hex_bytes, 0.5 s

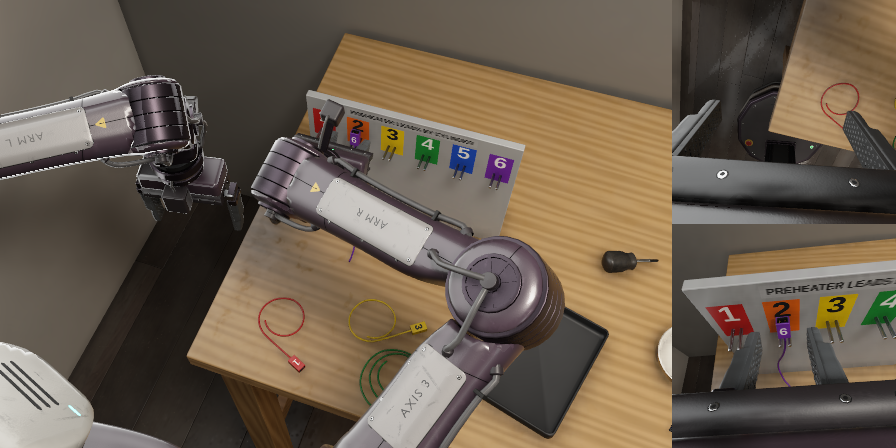R -15 885 679, 28 57 77, 94 0 -35, 40. L -235 917 579, 0 100 0, 99 0 -16, 110. Camera 1116, -3 85 52, 100 4 0

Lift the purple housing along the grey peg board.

8017F795C800800800A2F802801800800800800000
